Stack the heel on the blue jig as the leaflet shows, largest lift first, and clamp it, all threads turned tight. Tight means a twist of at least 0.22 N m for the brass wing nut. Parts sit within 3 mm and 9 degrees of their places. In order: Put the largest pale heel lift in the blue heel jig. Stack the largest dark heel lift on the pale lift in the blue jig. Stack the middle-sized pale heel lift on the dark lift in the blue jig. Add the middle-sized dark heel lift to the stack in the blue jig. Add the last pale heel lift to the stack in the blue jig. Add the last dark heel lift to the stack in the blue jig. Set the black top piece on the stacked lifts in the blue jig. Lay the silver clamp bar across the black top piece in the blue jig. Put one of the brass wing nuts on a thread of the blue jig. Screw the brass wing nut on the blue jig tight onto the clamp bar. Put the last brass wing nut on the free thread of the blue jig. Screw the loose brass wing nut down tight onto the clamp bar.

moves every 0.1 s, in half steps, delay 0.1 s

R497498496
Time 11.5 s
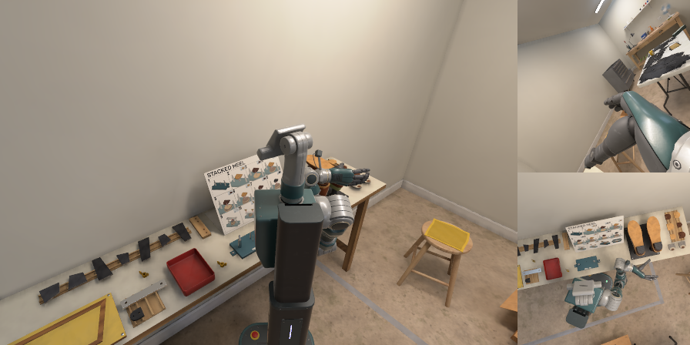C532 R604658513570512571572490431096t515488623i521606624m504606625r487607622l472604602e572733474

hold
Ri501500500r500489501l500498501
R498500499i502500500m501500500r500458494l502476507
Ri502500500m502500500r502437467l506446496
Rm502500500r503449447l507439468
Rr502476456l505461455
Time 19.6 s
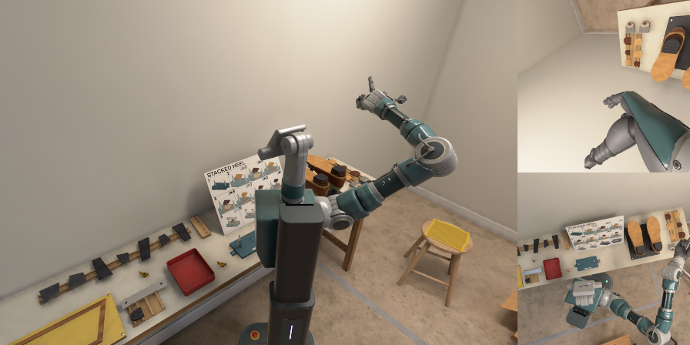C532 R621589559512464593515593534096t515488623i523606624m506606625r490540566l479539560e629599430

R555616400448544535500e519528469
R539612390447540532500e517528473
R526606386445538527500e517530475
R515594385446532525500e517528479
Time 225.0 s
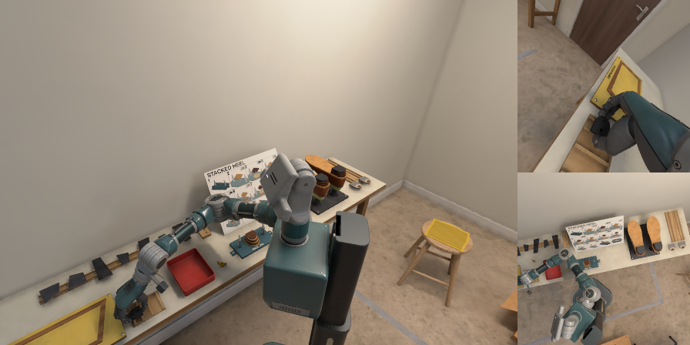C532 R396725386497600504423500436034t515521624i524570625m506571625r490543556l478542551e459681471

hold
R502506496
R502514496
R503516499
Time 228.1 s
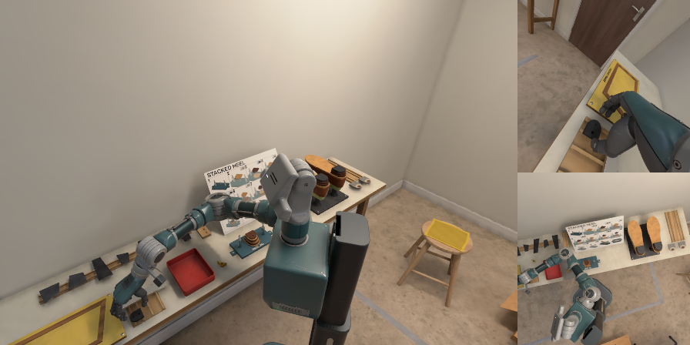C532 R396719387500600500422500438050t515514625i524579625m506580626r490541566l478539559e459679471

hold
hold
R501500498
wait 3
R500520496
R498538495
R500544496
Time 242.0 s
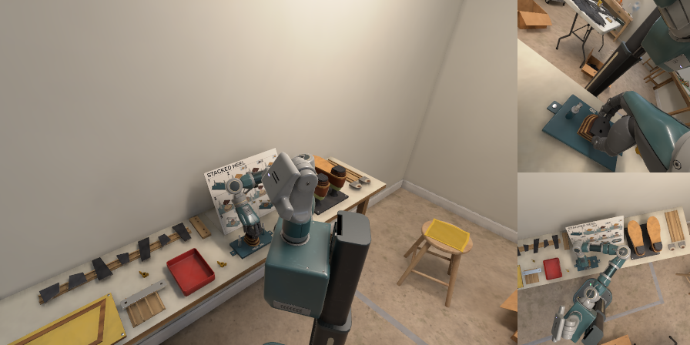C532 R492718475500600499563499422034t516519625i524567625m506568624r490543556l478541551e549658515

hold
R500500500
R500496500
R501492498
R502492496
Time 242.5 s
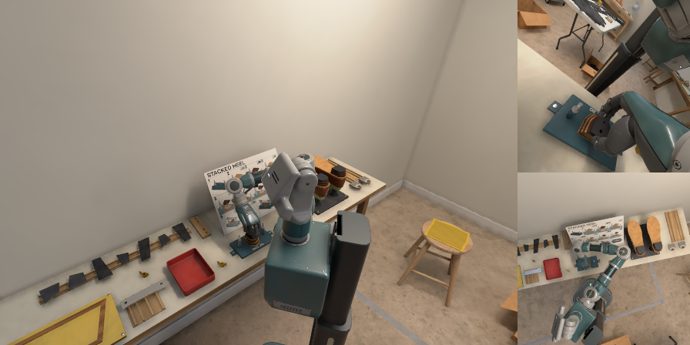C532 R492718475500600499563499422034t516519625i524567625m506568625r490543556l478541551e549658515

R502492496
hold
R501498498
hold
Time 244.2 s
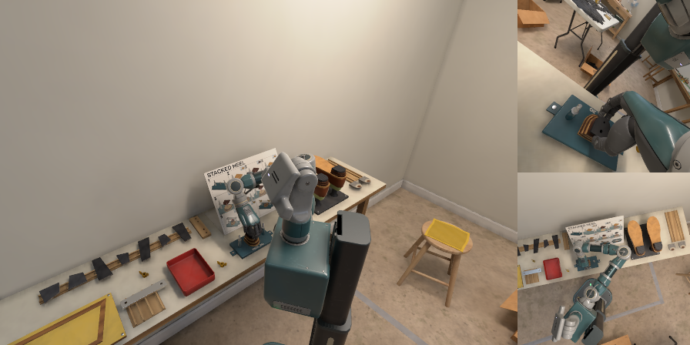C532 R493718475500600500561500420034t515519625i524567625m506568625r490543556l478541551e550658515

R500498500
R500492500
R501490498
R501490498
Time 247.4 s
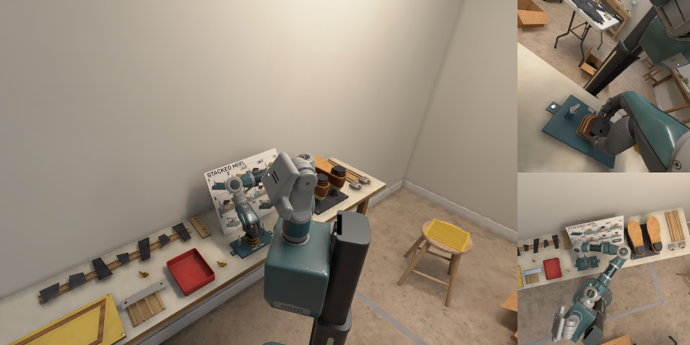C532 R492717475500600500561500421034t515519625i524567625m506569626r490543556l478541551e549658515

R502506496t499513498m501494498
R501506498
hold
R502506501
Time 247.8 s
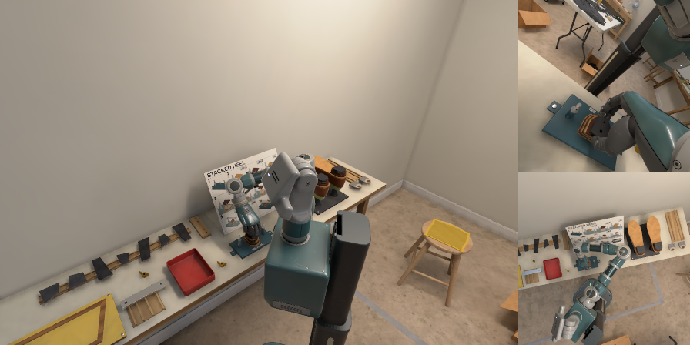C532 R492718475500600500562500422034t515519625i524567625m506568625r490543556l478541551e549658515

hold
hold
R501500498
R501496498t502513498
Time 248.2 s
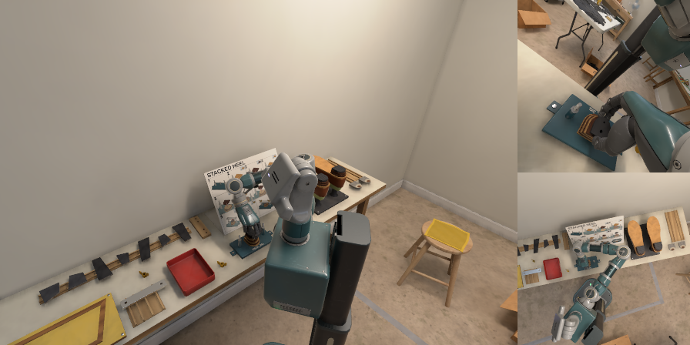C532 R492718475500600499562500421034t514519625i524567625m506568625r490543556l478541551e549658515

R501492498
R501490498
hold
hold
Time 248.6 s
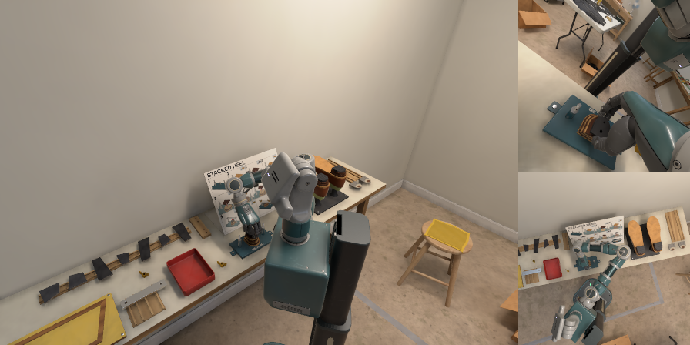C532 R492717475500600500562500422034t515519625i524567625m507569625r490543556l478541551e549658515

hold
R501498498494500495500
R501496498487502489500t501510498i499496499m500495499
R500496500485502486500t501509498m500496499
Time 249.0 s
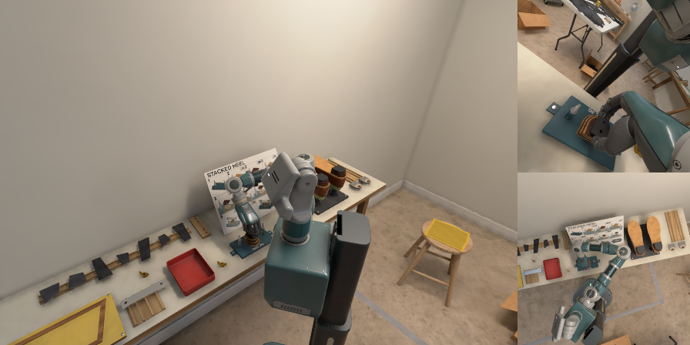C532 R492716475502600497562496421034t515519625i524567625m507569625r490543556l478541551e549658515

R500496500485502489500t501508499i499497499r500499501
R499498497492502494500m500496499l500500501
Rt501507499m500497499r500499502
Ri500497500l501499502
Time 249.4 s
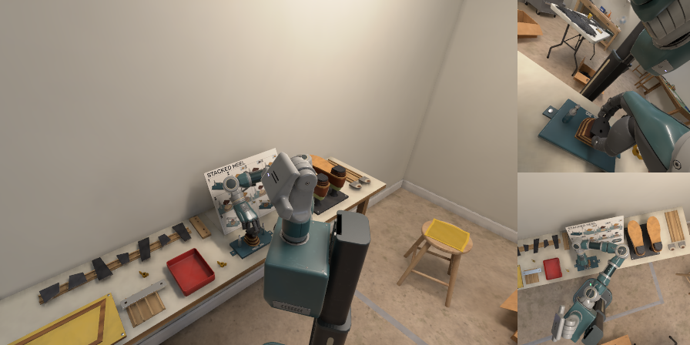C532 R492716475508599489560486421035t515518625i523568625m507569626r490542557l478541551e547659516

R503500499500500500500r500499502
Rt500506499l501499502
hold
Rr500500501
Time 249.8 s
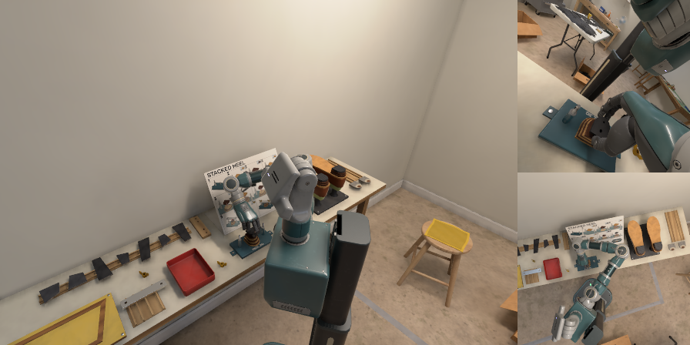C532 R492716475509599489560486421035t516518624i524568626m507569626r490541559l479540554e547659516

hold
Ri499498499
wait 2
R499502497r500500501
R498504499500498500500
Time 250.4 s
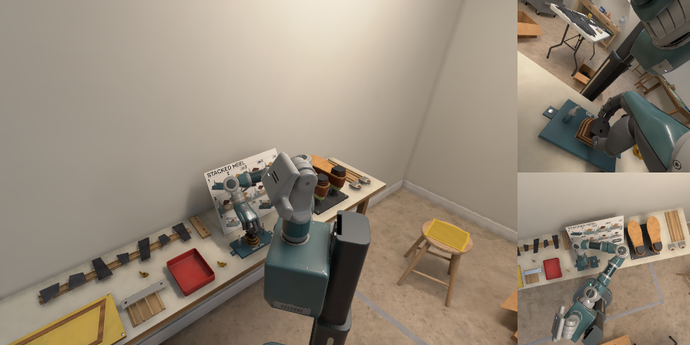C532 R492716475509599489560486421035t516518624i523568625m507569626r490542560l479540554e547659516

R498508499
R501508498
R502508496
R502506496
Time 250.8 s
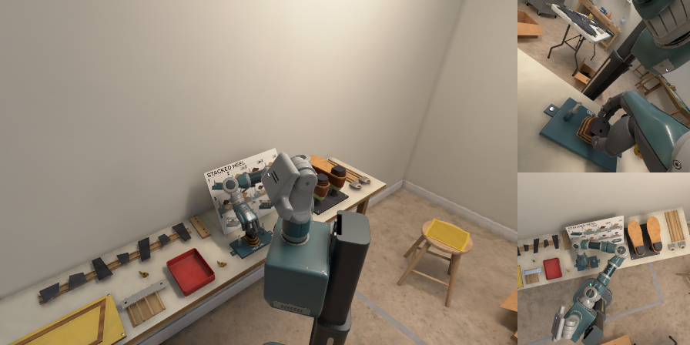C532 R492717475509599489561486422035t516518624i523568625m507569626r490542560l479540554e546659516

hold
hold
R501500498
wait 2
Rt500503500i500499500m500498500
Rt500499500i500499500m500500501
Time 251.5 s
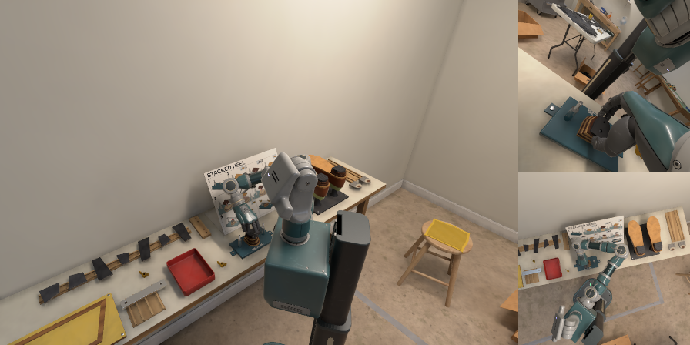C532 R492718475509599489561486422035t516518624i523568625m507569626r490542560l479540554e546659516

Ri500501500m500501500
Rt500499500i500502500m500502500
Rt500498500i500503500m500503500
Rt500497500i500503500m500503500
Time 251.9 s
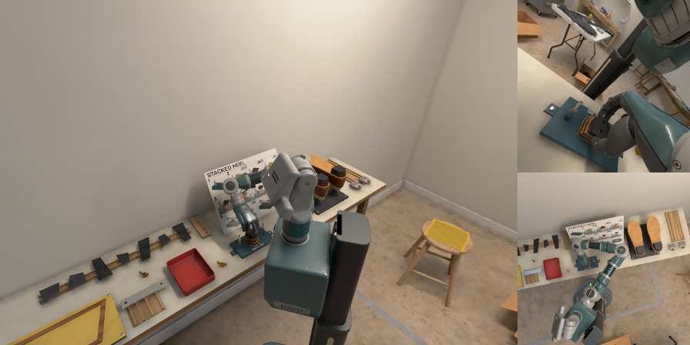C532 R492718475509599489561486422039t515517624i524570625m507571626r490542560l479540554e546659516

Rt500497500i500507500m500507500r500500502l500500502
Rt500499500r500499503
Rt500501500r500498503
Rr500499503l500500502
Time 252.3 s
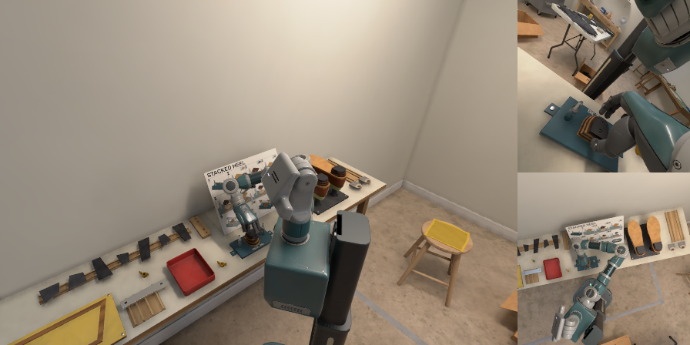C532 R492718475509599489561486422048t515514624i524577625m507577626r490541563l478540556e546659516

hold
Rr500500502l500500502
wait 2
R501484498t500501500m500499499l501499501
R497464496501500503500
R486434493505500509500
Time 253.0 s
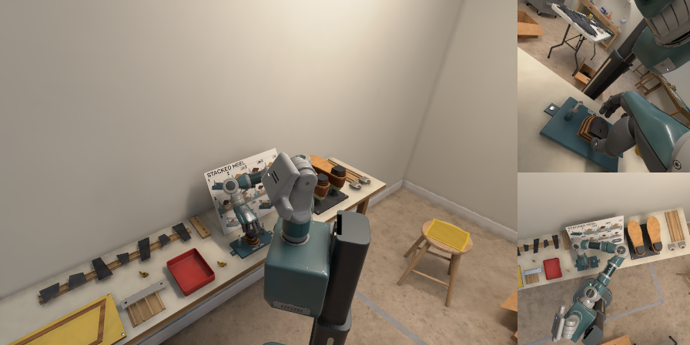C532 R492718475509599489561486422047t515515624i524577625m507578626r490540566l479540559e546659516

R468414487510500520500
R440418478518502537500
R415438468522502551500
R401464466525502559500
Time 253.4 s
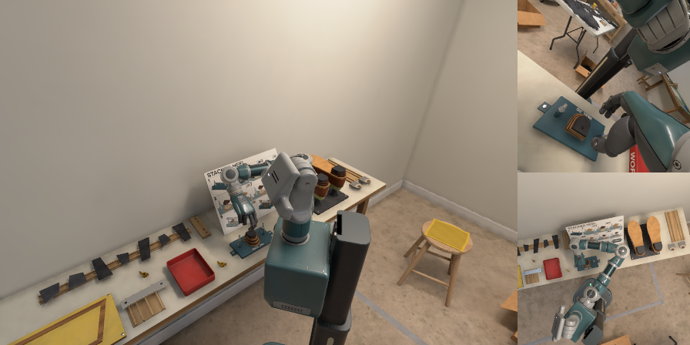C532 R485703474495600495561500421046t515516624i524577625m507577625r490540566l479539559e545658516

R396480463528502562500
R394490462527502564500
R390494461525500563500e453496502
R386498461522498560500e440498500
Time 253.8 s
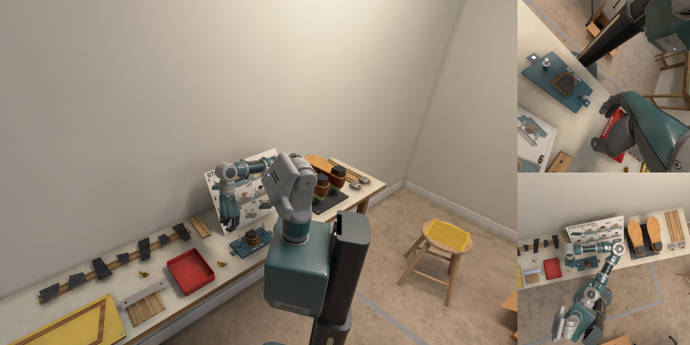C532 R459697467451586516550543425046t515516624i524577625m507577625r490540566l479539559e533658517

R380502458522496555500e423502494
R377508452519496544500e405508490
R373510446515496529500
R375516438508498506500
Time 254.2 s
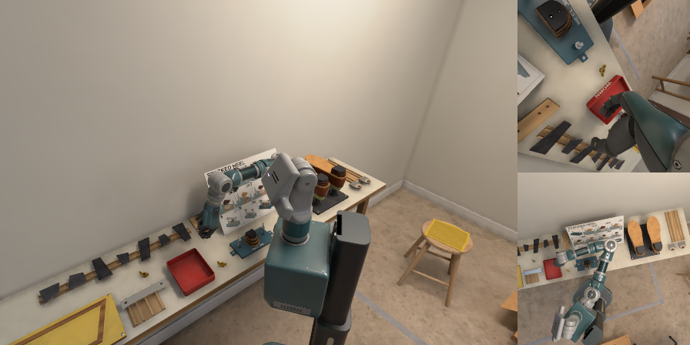C532 R437696460427564525534565432046t515516624i524577625m507577625r490540566l479539559e520658516

R379520429503500484500
R396524417498504462500
R415526404490506446500
R437526396482508440500
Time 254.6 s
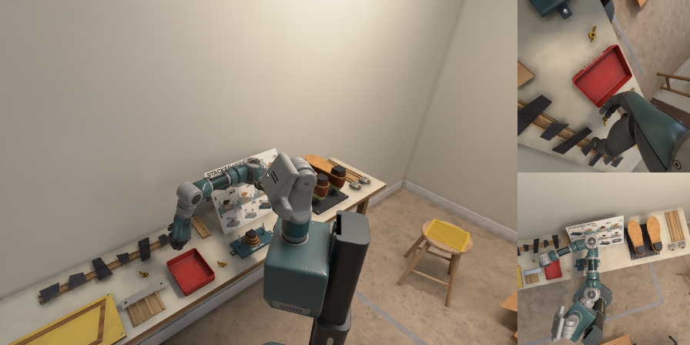C532 R413700447432569526539564434046t515516624i524577625m507577625r490540566l479539559e489659505

R452526393477508438500
R464526394473508441500e403522387
R467532398470508441500e421526387
R472544411473506449500
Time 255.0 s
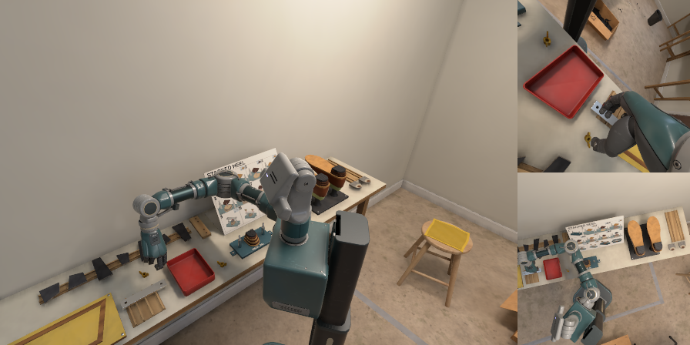C532 R403706426469594516557532424046t515516624i524577625m507577625r490540566l479539559e464662483

R478552425478506458500
R488550452486504473500
R495540478493502488500
R500524496
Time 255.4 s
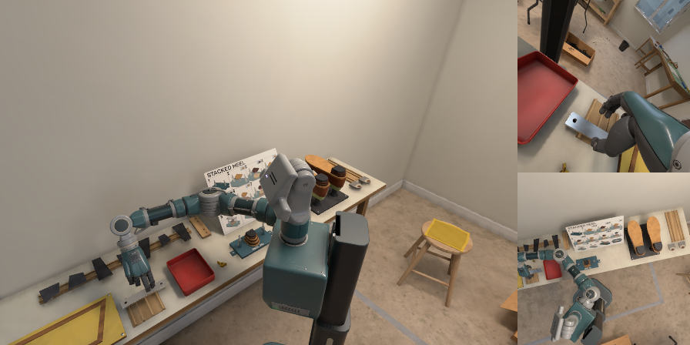C532 R399716410499600501559501419046t515516624i524577625m507577625r490540566l479539559e454669464

hold
hold
hold
hold
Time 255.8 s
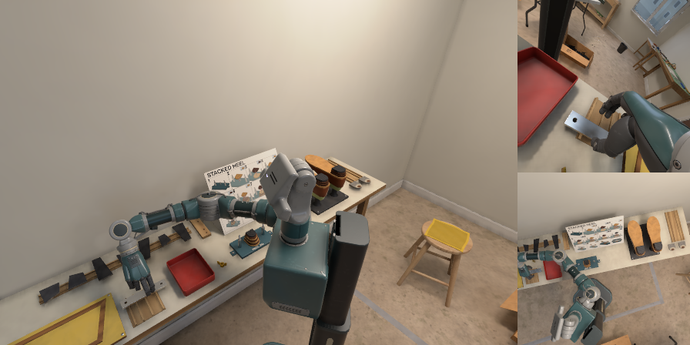C532 R399719410500600500559499419046t515516624i524577625m507577625r490540566l479539559e454671463

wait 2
R500518500500498500500
R499534502500494500500
R499542502
R500534500
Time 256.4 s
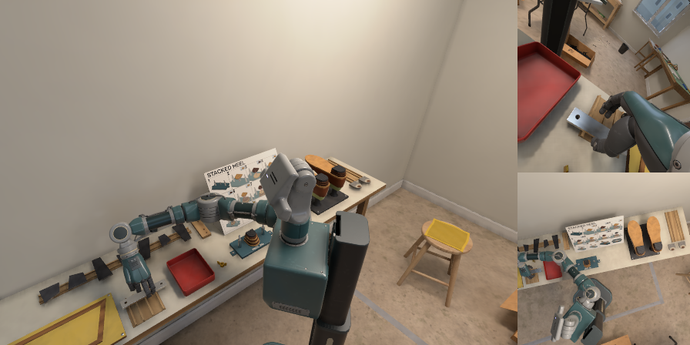C532 R398724410500600499561499421046t515516624i524577625m507577625r490540566l479539559e453674461

R501524498
R502514496
hold
hold
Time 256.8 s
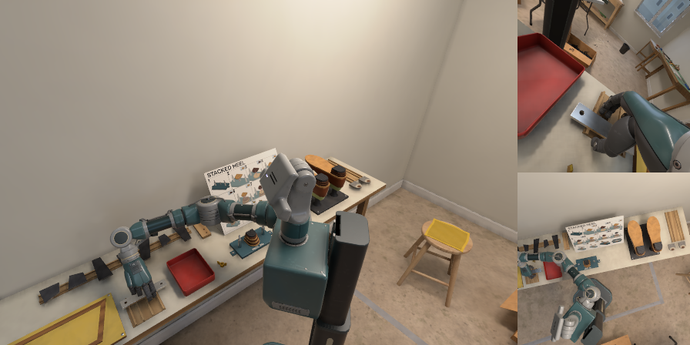C532 R398728410500600499561499421046t515516624i524577625m507577625r490540566l479539559e453676460

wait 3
R503498499
hold
R504498497
hold
R504500497
R503500499
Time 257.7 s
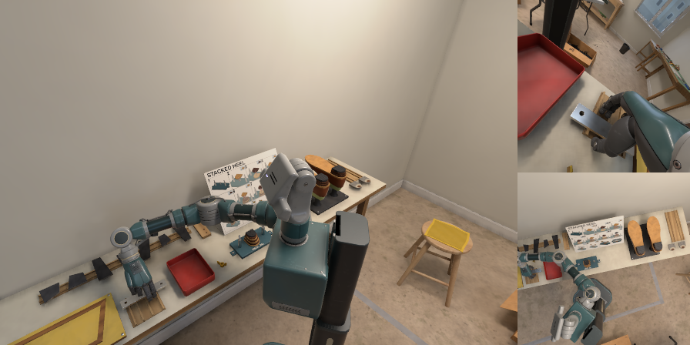C532 R399728410500600500561499421046t515516624i524577625m507577625r490540566l479539559e454676461

hold
R503494499
R504492500
R504496500
R504504500
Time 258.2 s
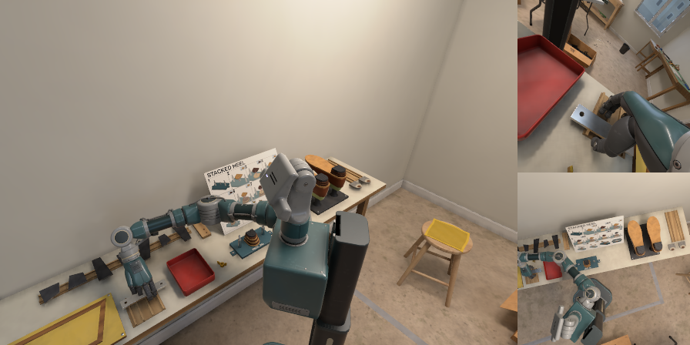C532 R399727410500600500561499421046t515516624i524577625m507577625r490540566l479539559e454675461

R503506499
hold
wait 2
Rt500505500i500495500m500496500
hold
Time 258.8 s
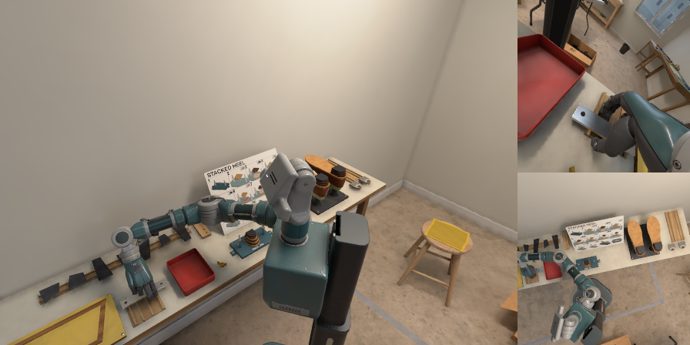C532 R399728411500600499561499421046t515516624i524577625m507577625r490540566l479539559e454676461

Rt499505500i500495500m500496500
Rt499504500i500495500m500496500
Rt500504500i500495500m500496500
Rt500504500i500495500m500496500
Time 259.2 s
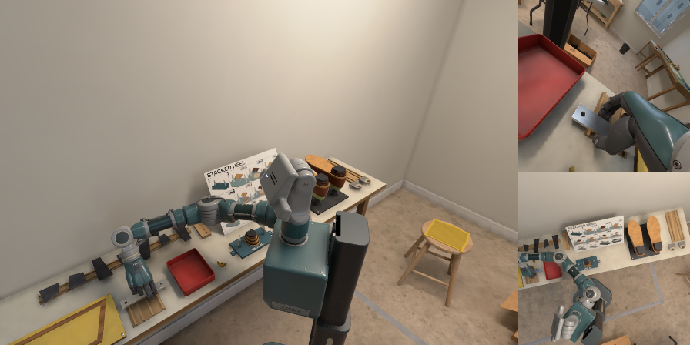C532 R399728411500600499561499421034t515522625i524571625m507571625r490540566l479539559e454676461

Rt500505500i500495500m500496500
Rt500500499i501500500m500496501
Rt500502499i500499499m499500500
Rt501510498i499496499m499498499r500501499
Rt502518496i499492498m500495497r500500497l500500498
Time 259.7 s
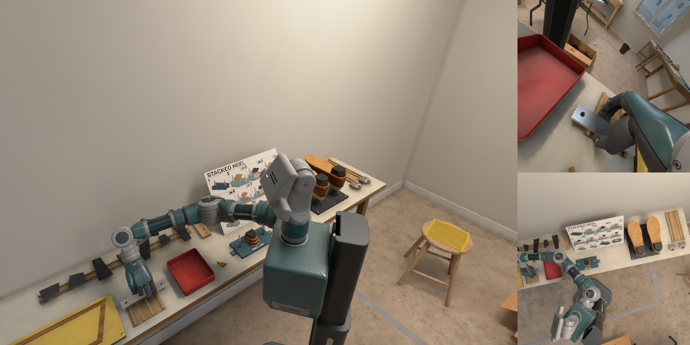C532 R399728411500600499561499421030t515523624i524568625m506568626r490540566l479539559e454676461

Rt502522495i499490498m500491497
R502490496t502520495i499489498m500491497r500500497l501500497
R504476497r500500497e497484501
R509448504t501513497i499491498m500493498l501500498e499470515
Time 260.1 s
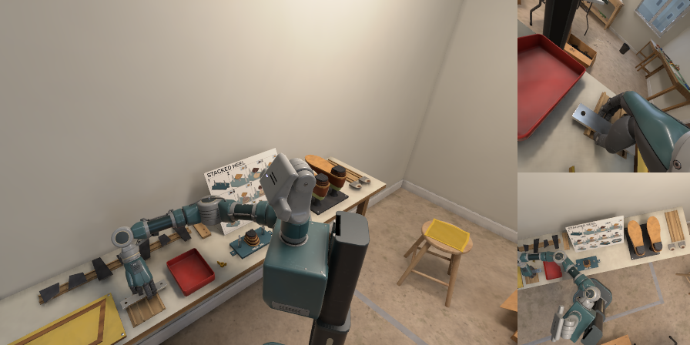C532 R399728411500600500561499421027t515526624i524568626m506568625r491540563l479539557e454676461

R521418517r500500497l500500498
R544410539500502500500t501514496l500500498
R573430566500504500500t501517495i499491497m499492497r499500497l500500498
R597456584500506500500t502519494i498490497m499491496l500501498e570492618
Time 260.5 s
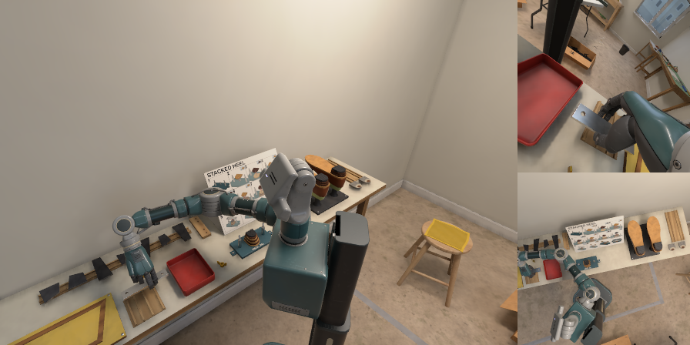C532 R403714414500600500561500421027t515526624i524567626m507568625r491540560l479539554e456669469

R611474588501506498500t502520494r500501498e591498621
R618480583501508498500l500501499e599496612
R620482578499508497500l500501499
R621480576498508499500r499501499l500501499
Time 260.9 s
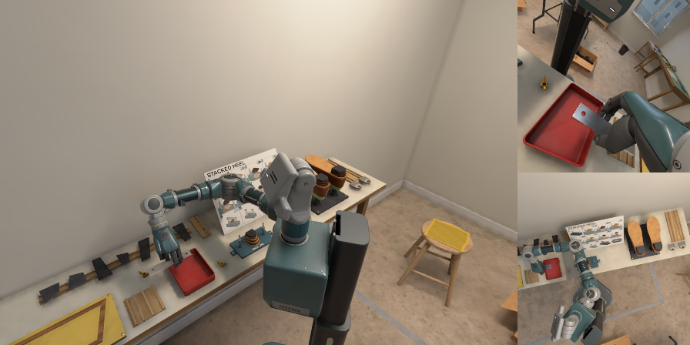C532 R427707433499600500556501417027t515526624i523567625m506568625r491541557l479540552e479668498

R622482574499506497500
R624484575
R622486574r500502499l500501499e635482560
R624488575500498500500e641476548
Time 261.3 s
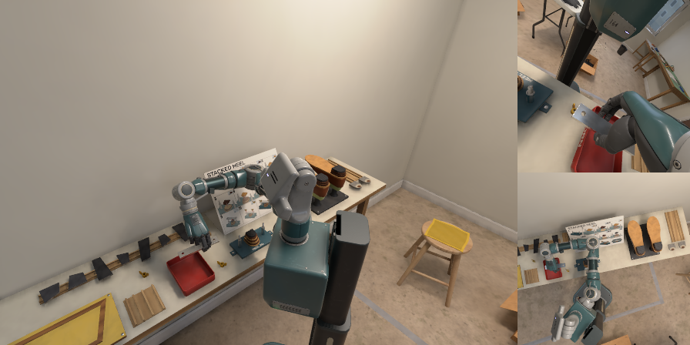C532 R448704447500600500554500416027t515526624i523567625m506568625r490541557l478541551e498667509

R623490577500496500500e649476536
R622490578497494501500e650470521
R619494579497492501500
R614500577497490501500
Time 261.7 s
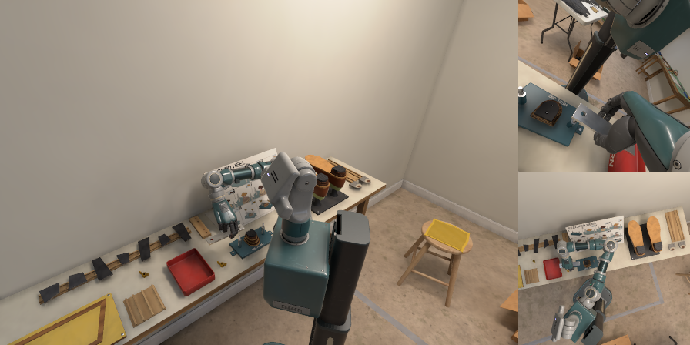C532 R473702462499600499555500417027t515526624i523567625m506568625r490543556l478542551e527662517

R604510570497490501500
R581520554497492501500
R549528532
R520526514500498500500
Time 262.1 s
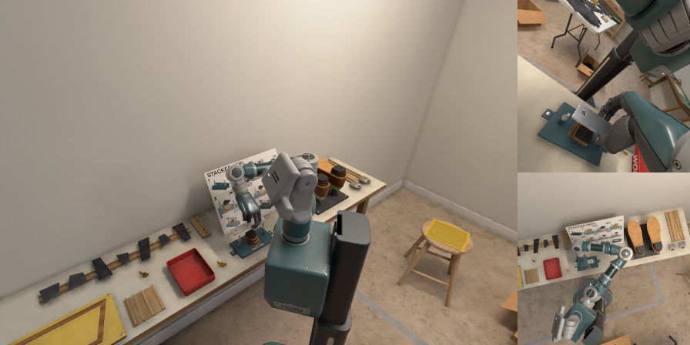C532 R494703476497600497560500420027t515526624i523567625m506568625r490543556l478542551e554656514

hold
hold
hold
hold
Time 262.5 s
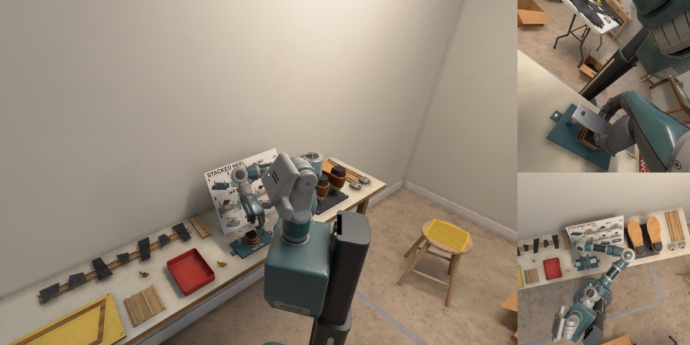C532 R496707478497600497561500421027t515526624i523567625m506568625r490543556l478542551e557655513

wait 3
R499508497504500500500
R499516497507500499500
R499518497
R499512497
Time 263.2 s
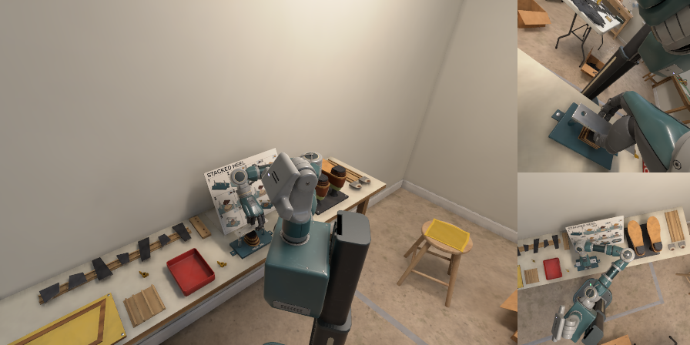C532 R496709478498600500561502421027t515526624i523567625m506568625r490543556l478542551e556655513

R501508498
R501508498
R501506498
hold
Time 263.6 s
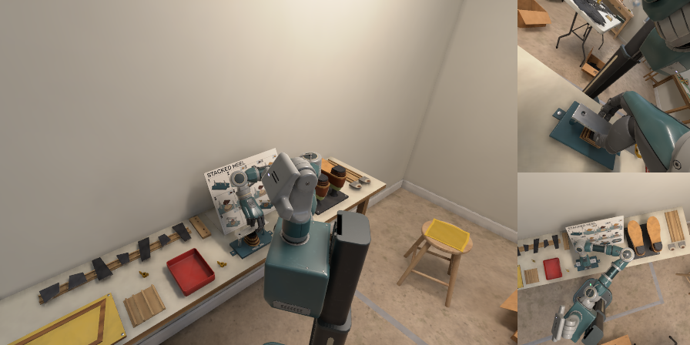C532 R496711478498600500561502421027t515526624i523567625m506568625r490543556l478542551e555655513

hold
hold
R502506496
R502514496
R502518496
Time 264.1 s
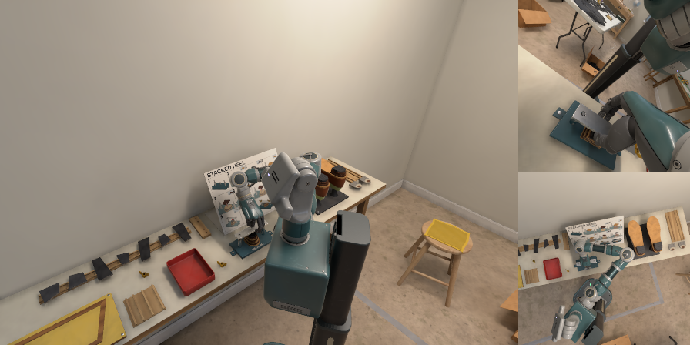C532 R496712478498600500561502421027t515526624i523567625m506568625r490543556l478542551e555655514

R501516498
R501512498
R501508498
hold
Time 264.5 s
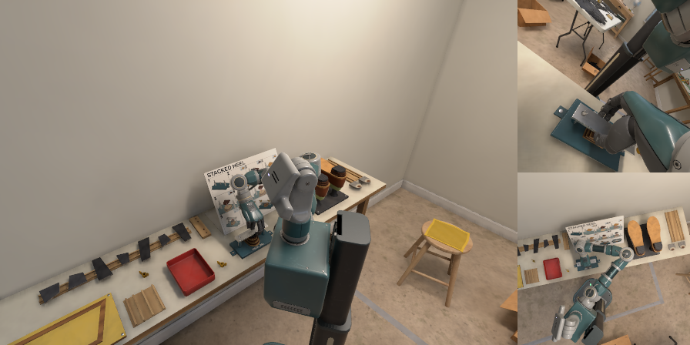C532 R496716478498600500561502421027t515526624i523567625m506568625r490543556l478542551e555656514

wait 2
Rt501510498i500495499m500495499
Rt500499500i500499500m500499500
Ri500501500m500501500
Rt500499500i500502500m500502500
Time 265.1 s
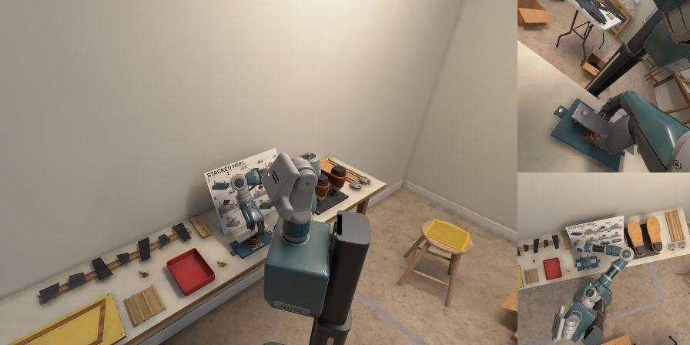C532 R496716478498600500561502421028t515525624i524568625m506568625r490543556l478542551e555656514

R501500498t500499500i500503500m500503500
Rt500498500i500503500m500503500
Rt500496500i500503500m500503500
Ri500503500r500499504l500498503
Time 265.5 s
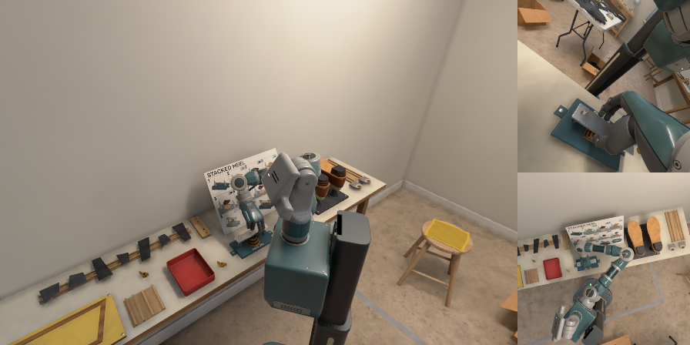C532 R496716478498600500561502421033t514523624i523571626m506571625r490543556l478542551e555656514

Rl500499503
Rm500501500r500498507l501498506
R502490496l500499504
R501476498r500501503l500500503
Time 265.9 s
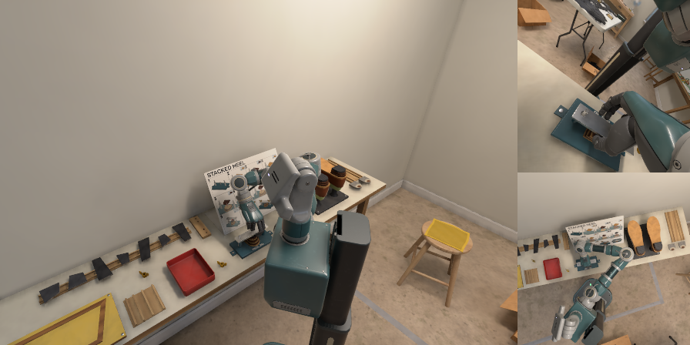C532 R496716478498600500561502421039t514520624i523574626m506573625r490541562l478540555e555656514

R489454495501502507500r500500502l500500502
R470432492502504519500r500500502
R443428484504510533500
R417448478506514547500l501500501
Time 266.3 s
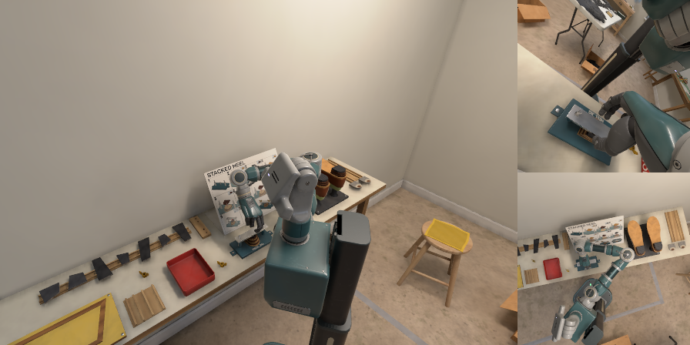C532 R493708478492600501560505420039t514519624i523574626m506574625r490541564l478540558e556655513

R399474474508518557500r500499501
R391490472510518562500
R388498471510518562500l500499501
R384502469511518561500
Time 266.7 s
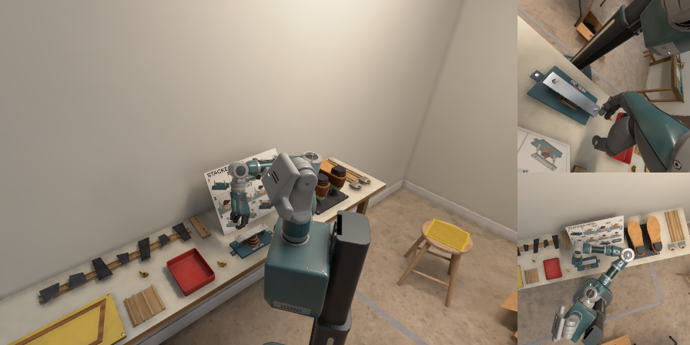C532 R473700474458590509544529415039t514519624i523574626m506574625r490540566l479540559e554655514

R381504465509520555500
R379502460506520552500
R377502452502520541500
R374502444500522527500e375528507
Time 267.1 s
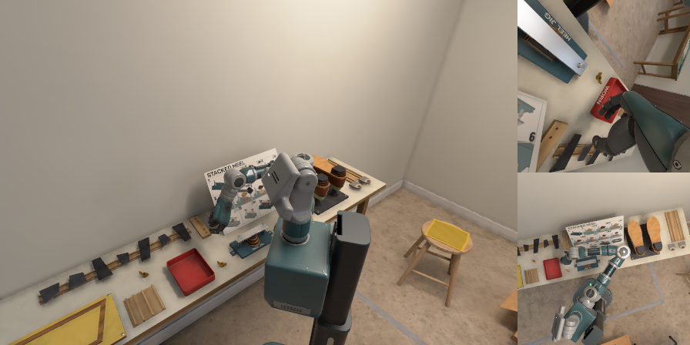C532 R448699468430568522518547413039t514519624i523574626m506574625r490540566l478539560e545658516

R374506440493526505500e342528491
R378510435487532485500
R387516430479536465500
R397518428472536456500
